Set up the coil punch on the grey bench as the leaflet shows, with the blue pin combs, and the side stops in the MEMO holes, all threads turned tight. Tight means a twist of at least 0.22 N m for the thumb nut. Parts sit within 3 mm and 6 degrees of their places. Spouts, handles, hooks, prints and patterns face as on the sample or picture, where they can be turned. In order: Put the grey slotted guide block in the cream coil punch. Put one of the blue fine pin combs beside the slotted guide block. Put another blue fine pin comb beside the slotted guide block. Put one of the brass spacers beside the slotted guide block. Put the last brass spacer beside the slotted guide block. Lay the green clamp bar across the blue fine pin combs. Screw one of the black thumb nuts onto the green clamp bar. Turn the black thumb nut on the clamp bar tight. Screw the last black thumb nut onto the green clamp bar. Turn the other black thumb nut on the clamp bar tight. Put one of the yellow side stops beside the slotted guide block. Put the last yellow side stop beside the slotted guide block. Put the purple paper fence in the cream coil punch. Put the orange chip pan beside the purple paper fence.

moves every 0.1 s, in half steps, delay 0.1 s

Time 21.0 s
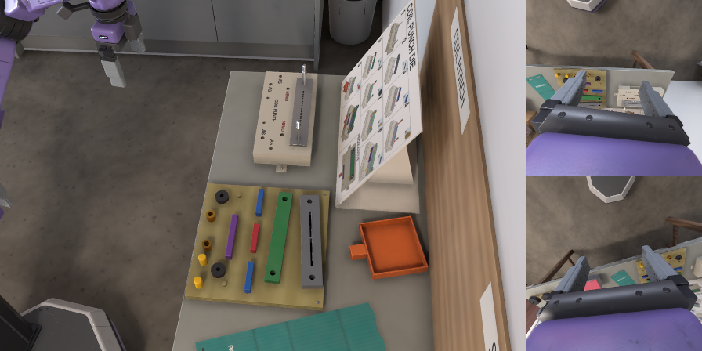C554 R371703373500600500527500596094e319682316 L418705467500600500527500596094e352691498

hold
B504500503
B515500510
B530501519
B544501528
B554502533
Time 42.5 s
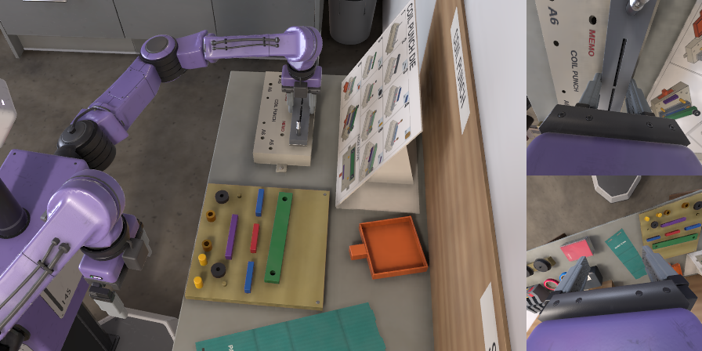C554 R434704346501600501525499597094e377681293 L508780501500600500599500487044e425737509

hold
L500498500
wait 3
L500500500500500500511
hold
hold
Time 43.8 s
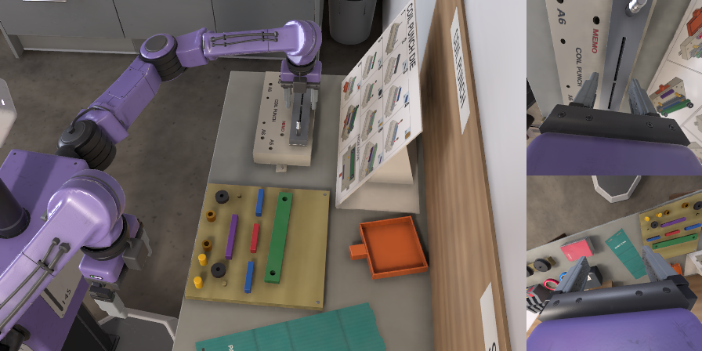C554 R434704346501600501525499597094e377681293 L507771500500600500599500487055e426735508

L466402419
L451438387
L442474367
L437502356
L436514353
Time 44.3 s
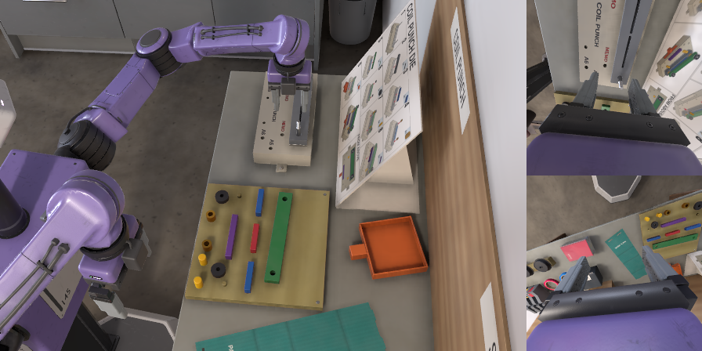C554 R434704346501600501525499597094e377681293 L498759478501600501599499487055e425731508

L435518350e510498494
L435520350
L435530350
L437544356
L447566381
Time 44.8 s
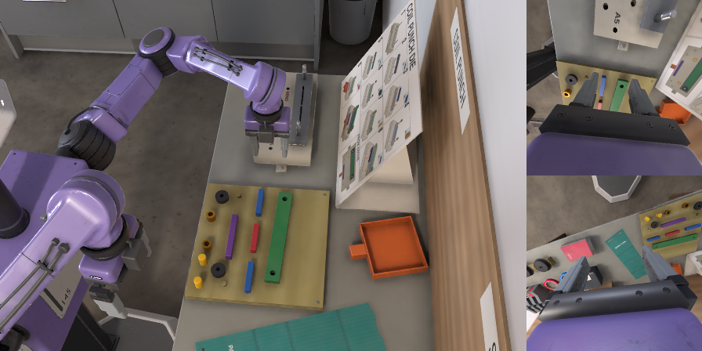C554 R434704346501600501525499597094e377681293 L485764447501600501599499487055e429729505

L462582414
L477580451
L487564476
L494540490
L497522496e501516503
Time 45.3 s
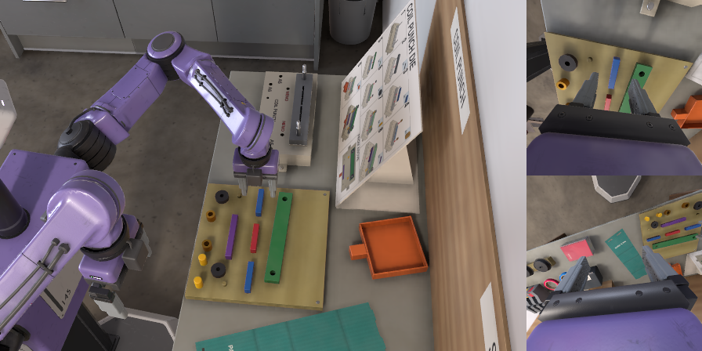C554 R434704346501600501525499597094e377681293 L480778435500600501599500487055e432731503

hold
hold
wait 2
L500500500
hold
hold
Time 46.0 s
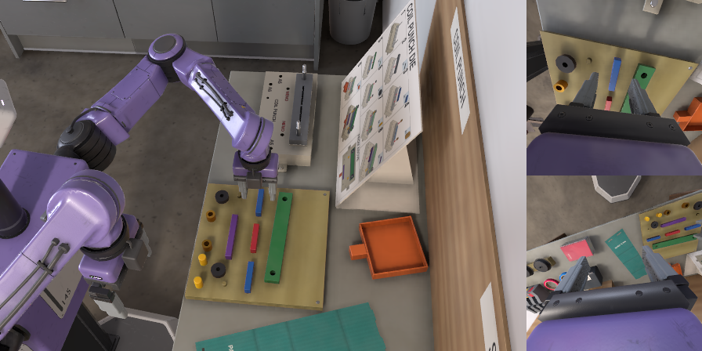C554 R434704346501600501525499597094e377681293 L480779435500600500599500487055e432733504

hold
hold
L501500498
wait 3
L500510500500500500470
L500522500
L500534500
L500538500
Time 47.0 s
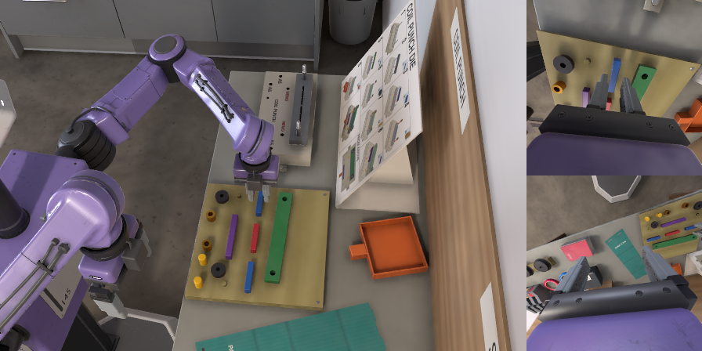C554 R434704346501600501525499597094e377681293 L480782435500600500599500487025e432733504

L500534500
L500528500
L500518500
L500512500
hold
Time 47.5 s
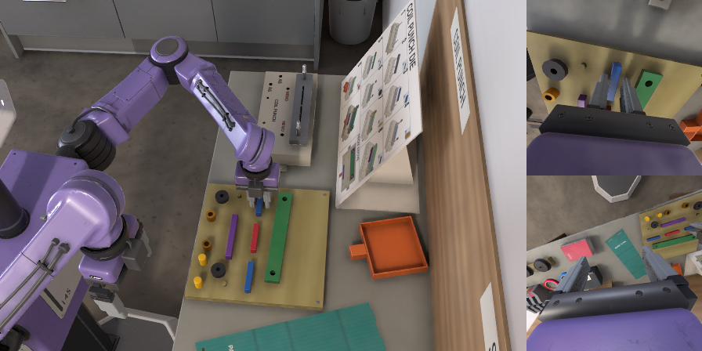C554 R434704346501600501525499597094e377681293 L480788435500600500599500487025e432735504

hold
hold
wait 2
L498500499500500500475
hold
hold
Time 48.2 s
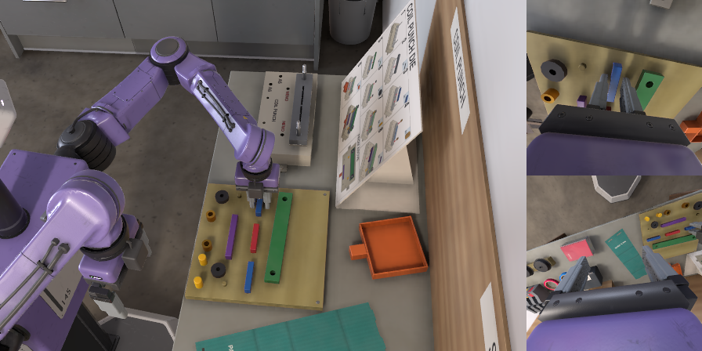C554 R434704346501600501525499597094e377681293 L480788435500600500599500487012e432735504

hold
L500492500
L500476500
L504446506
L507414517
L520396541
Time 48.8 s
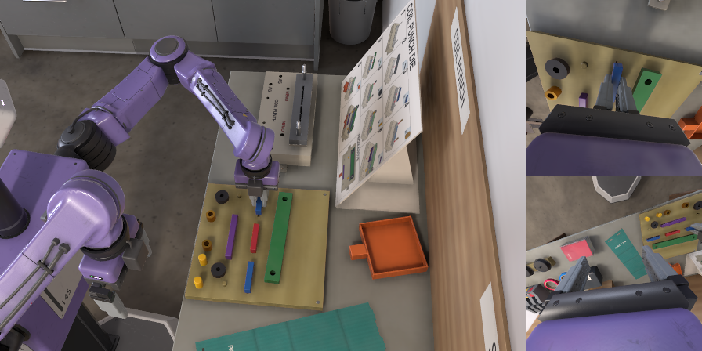C554 R434704346501600501525499597094e377681293 L480783435500600500599500487013e431733504

L534396572
L546410601
L557428621
L560440632e482506514
L563446635
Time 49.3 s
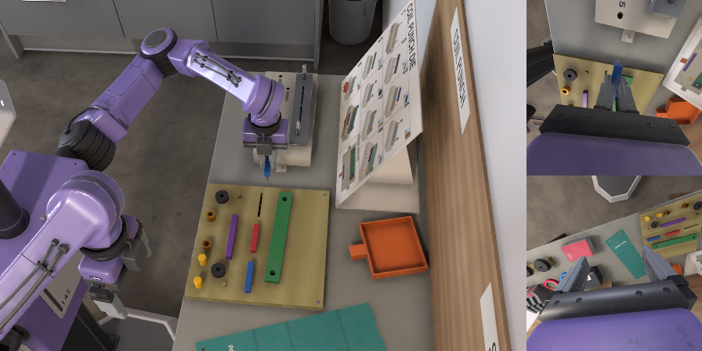C554 R434704346501600501525499597094e377681293 L488763453500600500599500487012e427730507

L563450635
L563454635
L559472629
L555504620
L544542597
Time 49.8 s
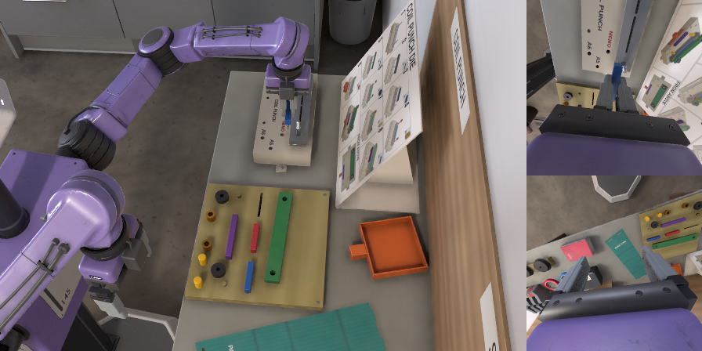C554 R434704346501600501525499597094e377681293 L501754481500600499599500487012e428729506

L530576566
L518582536
L508568515
L502544505
L500524500
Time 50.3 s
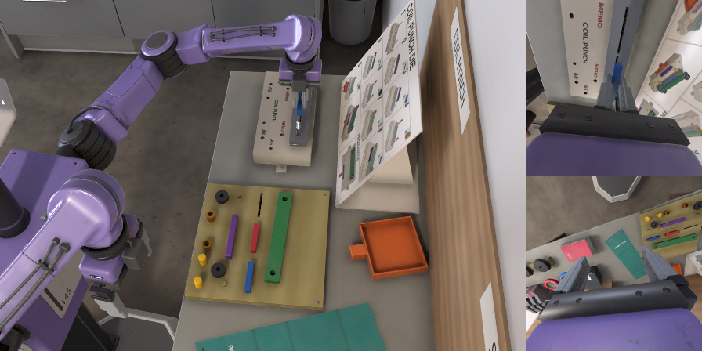C554 R434704346501600501525499597094e377681293 L507767492500600500599500487012e427734507

L498512499
hold
hold
hold
hold
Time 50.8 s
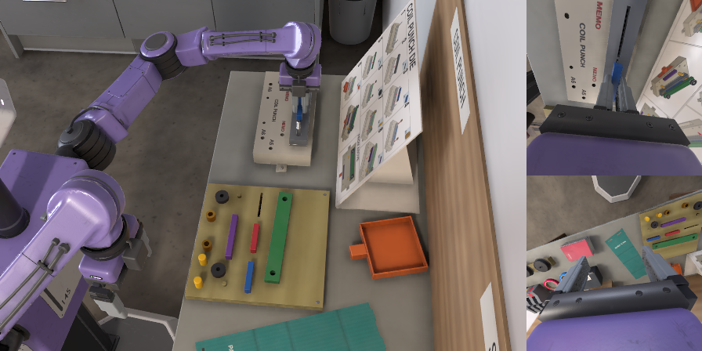C554 R434704346501600501525499597094e377681293 L507770492500600500599500487012e426734508

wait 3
L501502498
L501506498
L499508497
L498510499
L498512499
L500512500
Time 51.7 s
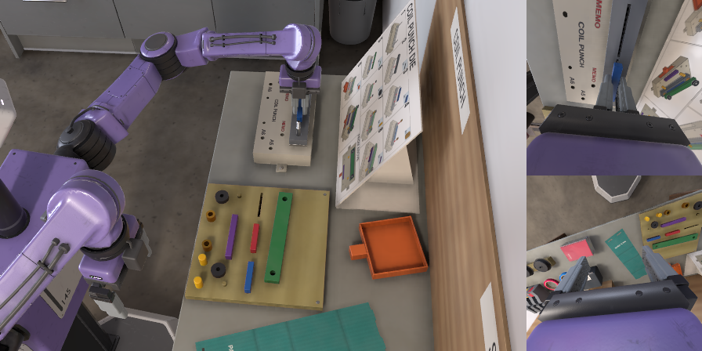C554 R434704346501600501525499597094e377681293 L507772492500600500599500487012e426735508

L500512500
L500512500
L498512499
L498512499
L500512500
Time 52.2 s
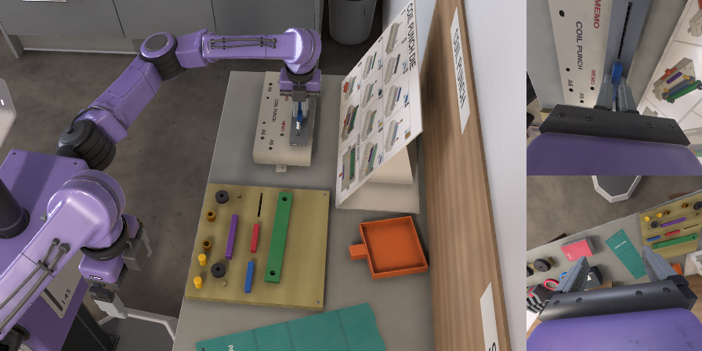C554 R434704346501600501525499597094e377681293 L507774492500600500599500487012e426735508

L500510500
hold
L500506500
L500506500
hold
hold
L502500501
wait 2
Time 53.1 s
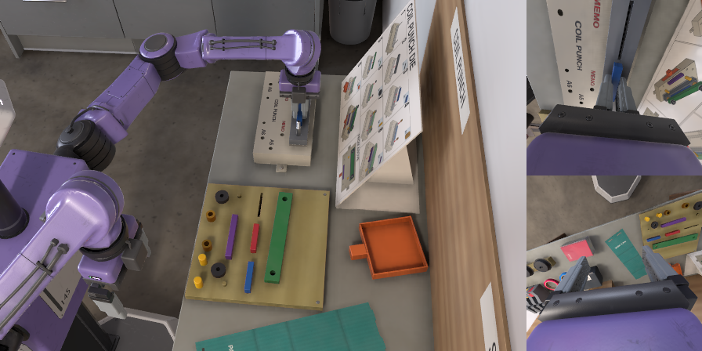C554 R434704346501600501525499597094e377681293 L507775492500600500599500487012e426735508

L500500500
hold
L500500500500500500513
hold
L500500500
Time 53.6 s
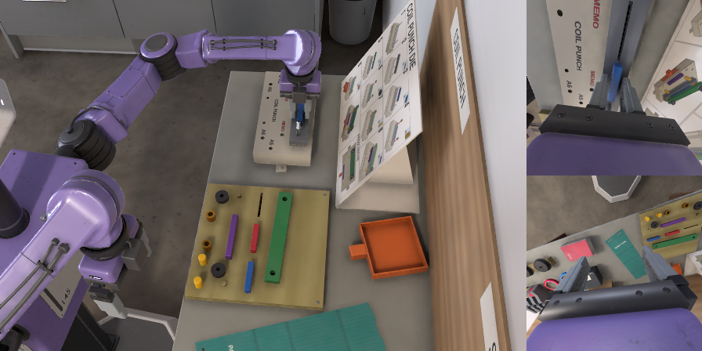C554 R434704346501600501525499597094e377681293 L507775492500600500599500487025e426735508

hold
L498496499
L498484499
L496464494
L493432479
L486412455
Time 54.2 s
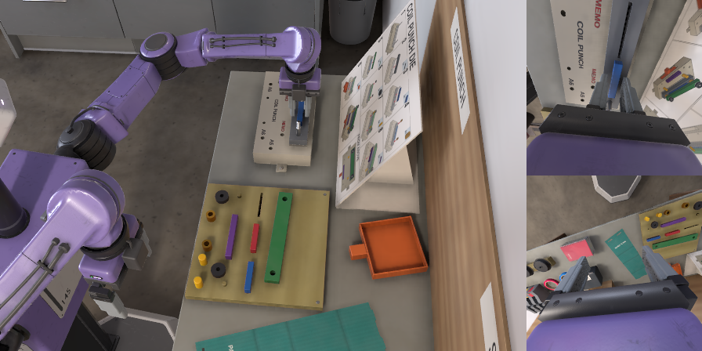C554 R434704346501600501525499597094e377681293 L506770491500600500599500487025e426734508

L474422416
L462450381
L456484358
L451506349
L451518345e522490482
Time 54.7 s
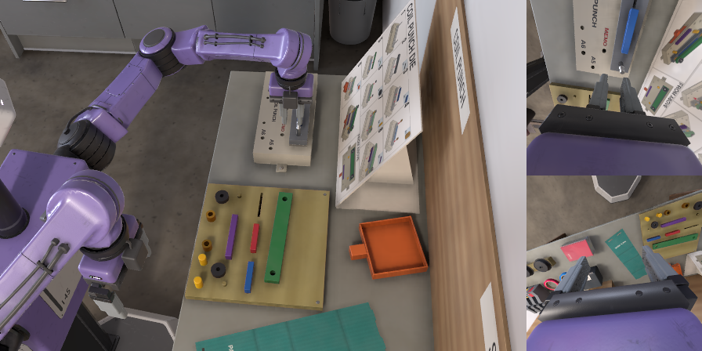C554 R434704346501600501525499597094e377681293 L500760471500600501599500487025e427730506

L449522344e530488475
L450522342e539486466
L449522341e543480458
L449522341e550478449
L448524343
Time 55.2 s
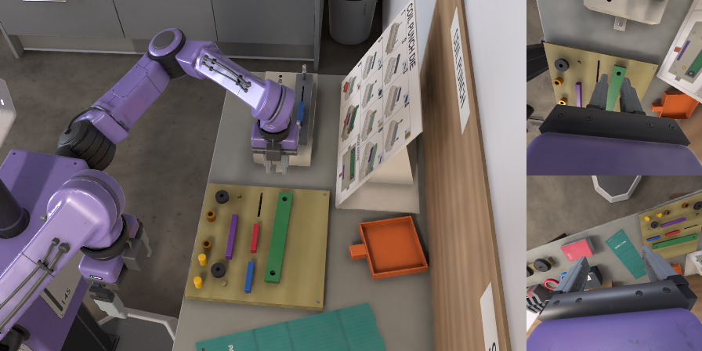C554 R434704346501600501525499597094e377681293 L489764435500600501599500487025e436725498

L449524344
L450524342
L450526342e557478406
L450530347e554484399
L456540363e548498406
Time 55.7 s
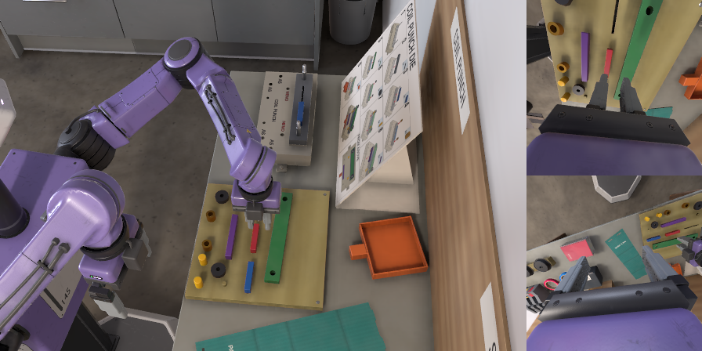C554 R434704346501600501525499597094e377681293 L478769403500600501599500487025e448719480

L463548389
L476548426
L486542460
L494530484
L498518495
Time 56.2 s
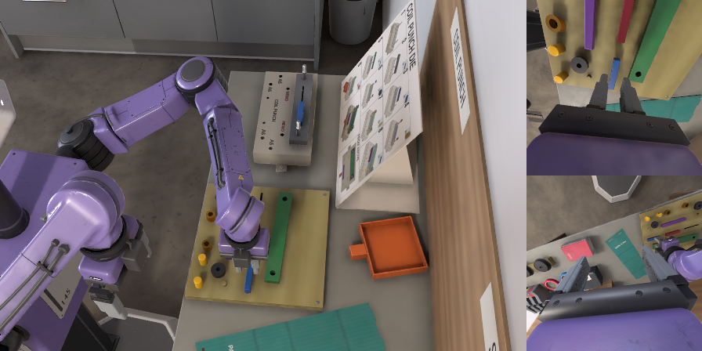C554 R434704346501600501525499597094e377681293 L473778387500600501599500487025e453720469

L499508497498502499500
hold
hold
L500500500
hold
hold
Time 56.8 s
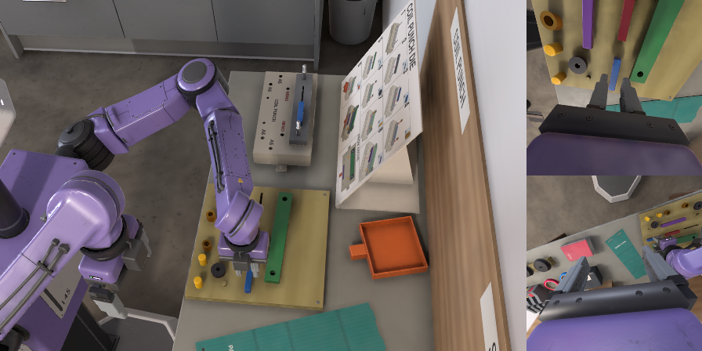C554 R434704346501600501525499597094e377681292 L473779387500600500599500486025e454721469

hold
L500510500
L500520500
L500532500
L500538500
L500536500
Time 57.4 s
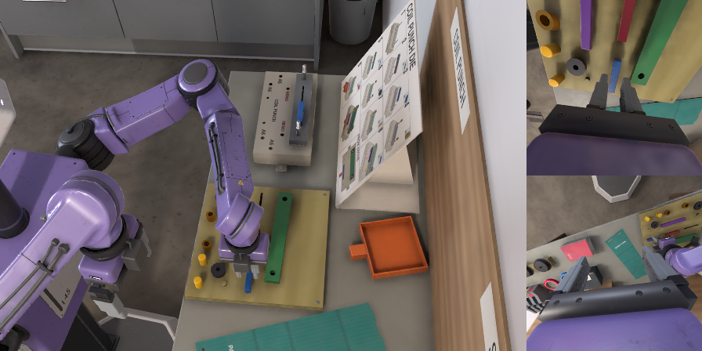C554 R434704346501600501525499597094e377681292 L473783387500600500599500486025e454723469

L499530502
L499518502e504516502
L500512500
hold
hold
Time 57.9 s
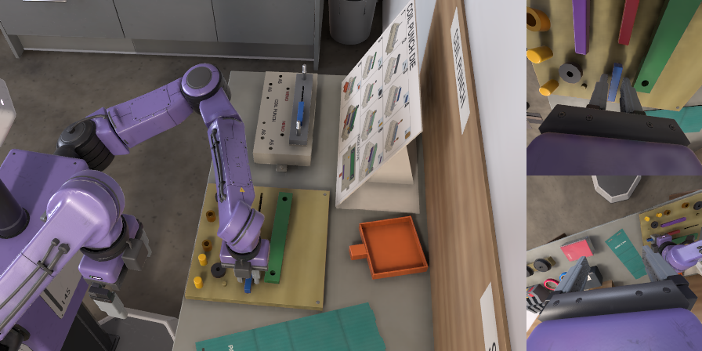C554 R434704346501600501525499597094e377681292 L473788387500600500599500486025e455726469

hold
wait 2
L499500502500500500475
hold
hold
L500500500
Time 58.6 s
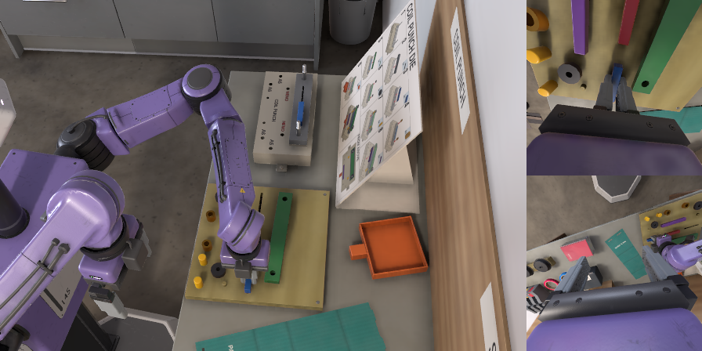C554 R434704346501600501525499597094e377681292 L473788387500600500599500486012e455726469

L500490500
L500474500
L503448508
L506416521
L515404552e474466540
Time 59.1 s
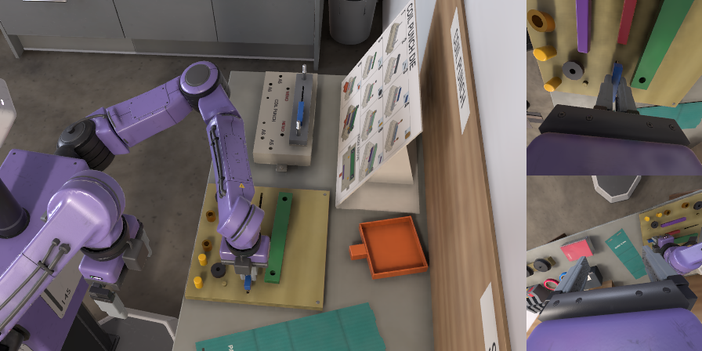C554 R434704346501600501525499597094e377681292 L474781388500600500599500486012e453722470

L526410588e463478567
L534434621e454498589
L541456643e448512597
L543472653e444522597
L544480655e443528590
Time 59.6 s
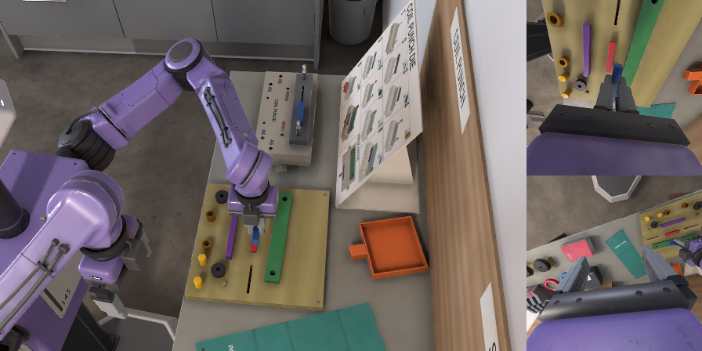C554 R434704346501600501525499597094e377681293 L481767412500600499599499486012e444721487

L542482654e443532579
L542482654502498501500
L544482655
L544482655
L544482655
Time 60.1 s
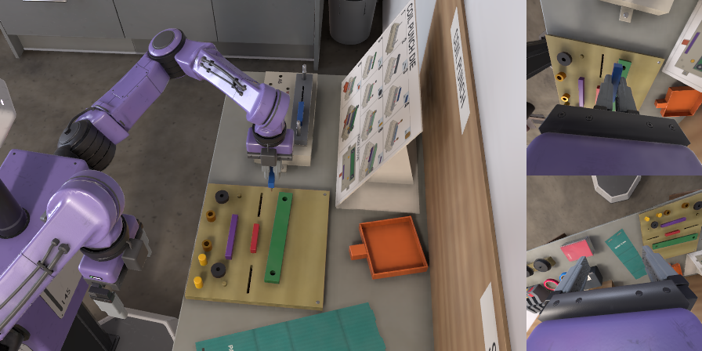C554 R434704346501600501525499597094e377681293 L490763444500600499599500487012e432727502

L544482655
L544482655
L544482655
L544482655
L544482655e499506502
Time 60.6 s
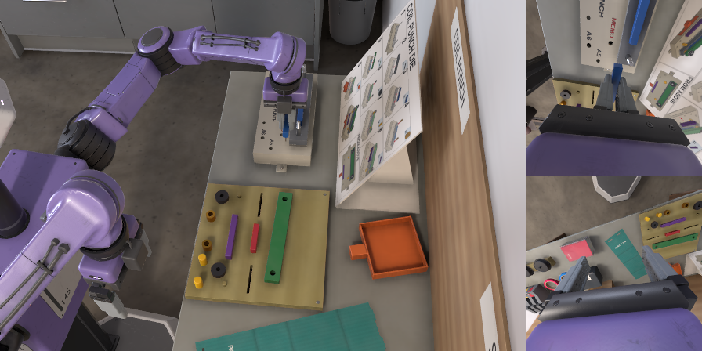C554 R434704346501600501525499597094e377681293 L499759477500600499599500487012e426730507

L544490655e508508497
L543502653
L537526634
L528554603
L518566564
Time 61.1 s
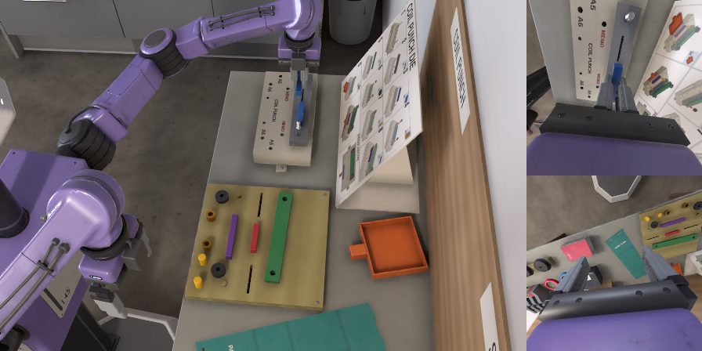C554 R434704346501600501525499597094e377681292 L508761506499600499599500487012e428731506

L508560533
L504542515
L500524504
L500512500
hold
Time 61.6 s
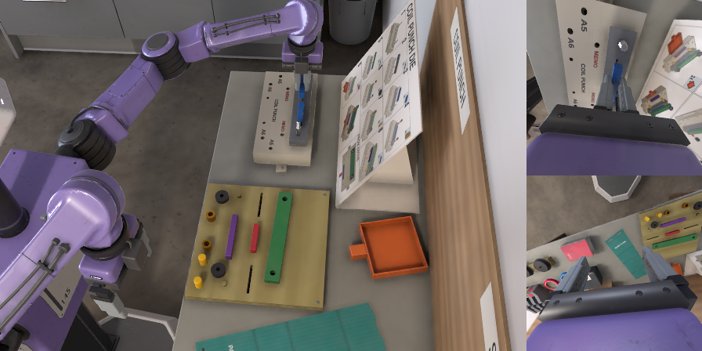C554 R434704346501600501525499597094e377681292 L509769510500600500599500487012e427734507

hold
L500500500
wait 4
L500502500
L500506500
L498508499
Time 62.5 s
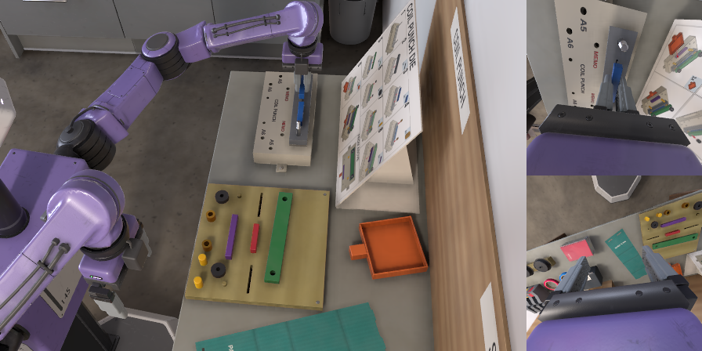C554 R434704346501600501525499597094e377681292 L509770510500600500599500487012e427734507

L498510499
L498512499
L500512500
L500512500
L500512500
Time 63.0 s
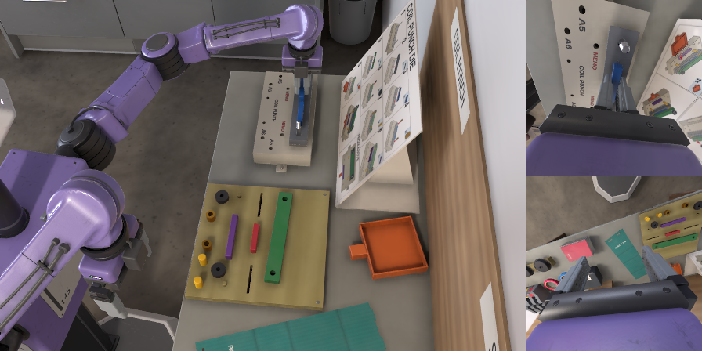C554 R434704346501600501525499597094e377681292 L509773510500600500599500487012e427735508

L500512500
L500512500
L500510500
L500510500
hold
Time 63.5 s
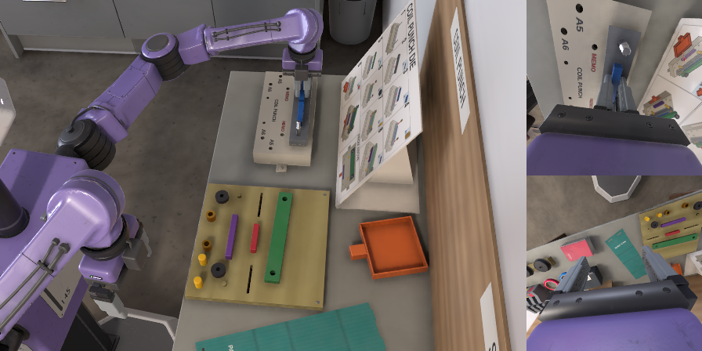C554 R434704346501600501525499597094e377681292 L509775510500600500599500487012e427735508

hold
hold
hold
L500504500500500500522
hold
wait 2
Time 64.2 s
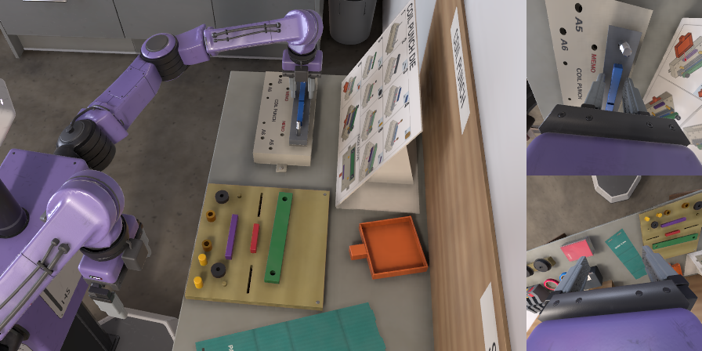C554 R434704346501600501525499597094e377681292 L509776510500600500599500487034e426735508

L498490499
L497474496
L487458480
L467448453
L446454420
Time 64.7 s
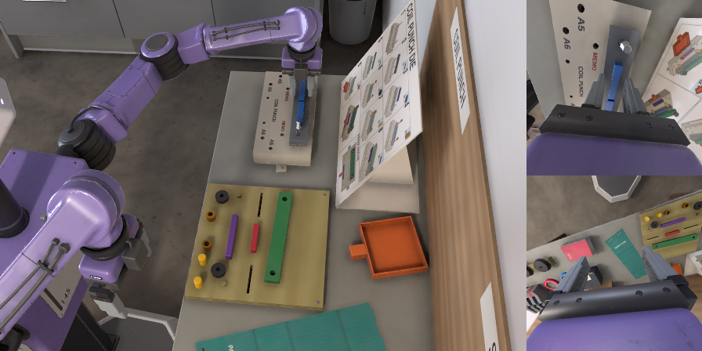C554 R434704346501600501525499597094e377681292 L508772508500600500599500487034e425734509

L425474394
L413494377
L408508370
L407514368
L407516368
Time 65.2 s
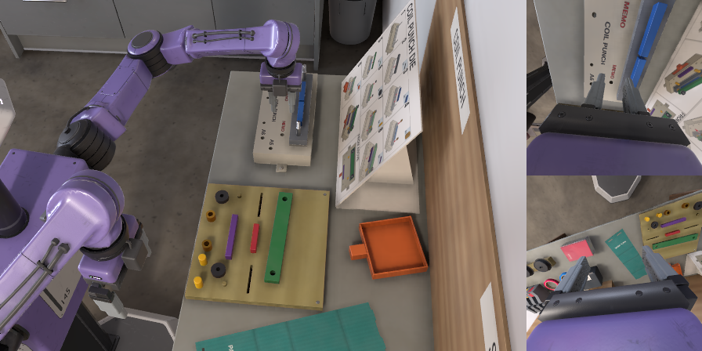C554 R434704346500600501525499597094e377681292 L492768486501600501599499487034e416738514

L407516368
L405514367
L405514367
L405516367
L407516368
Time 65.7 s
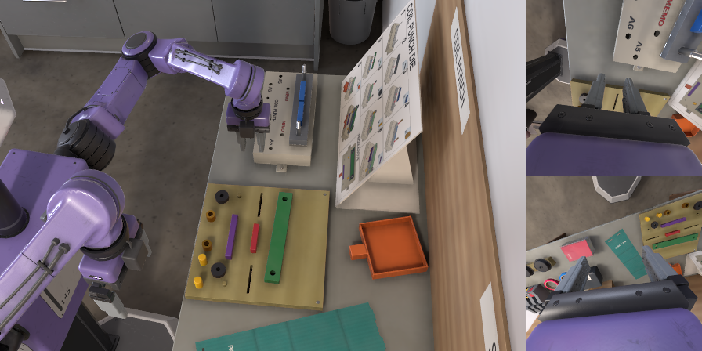C554 R434704346500600501525499597094e377681292 L473771458501600501599499487034e415738514

L407518368e545478477
L412520375e555478469
L420526390e554476466
L439528415e544480473
L460530445
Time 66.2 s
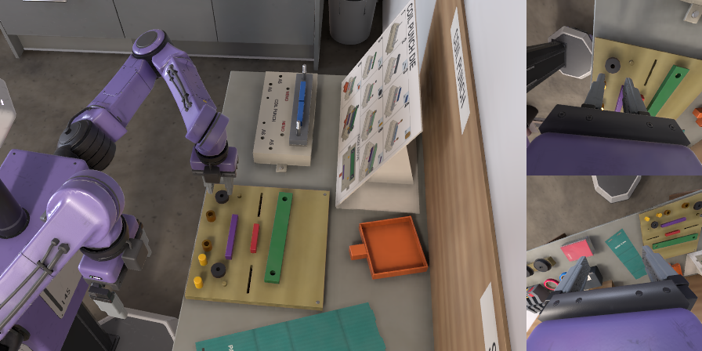C554 R434704346501600501525499597094e377681293 L455775432501600501599499487034e425733508

L477526469
L489518486
L495510496
hold
L500502500
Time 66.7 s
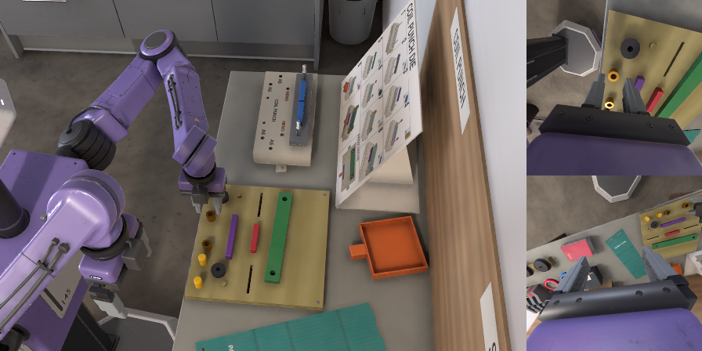C554 R434704346501600501525499597094e377681293 L451779427500600500599500487034e427732507

hold
hold
hold
L498510499
L497520501
L497532501
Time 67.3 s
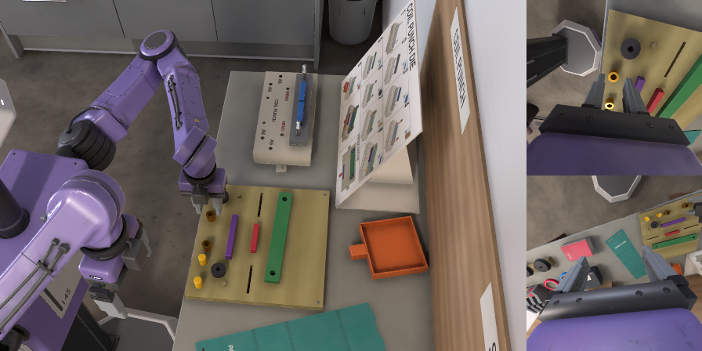C554 R434704346501600501525499597094e377681293 L451781427500600500599500487034e427733507

L499538502
L500534500
L500528500
L498518499
L498512499
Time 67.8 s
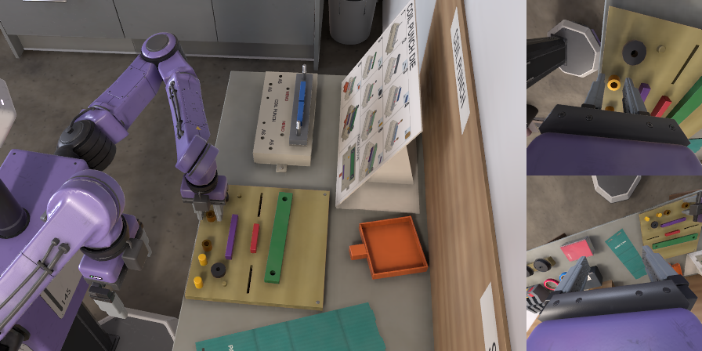C554 R434704346501600501525499597094e377681293 L451787427500600500599500487034e427735508

hold
hold
hold
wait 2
L500500500500500500466
hold
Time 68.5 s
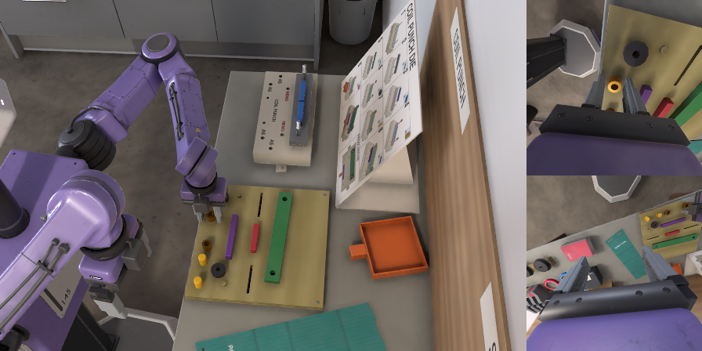C554 R434704346501600501525499597094e377681293 L450788427500600500599500487032e427735508

hold
hold
L503496499
L507486499
L509472500
L505458504
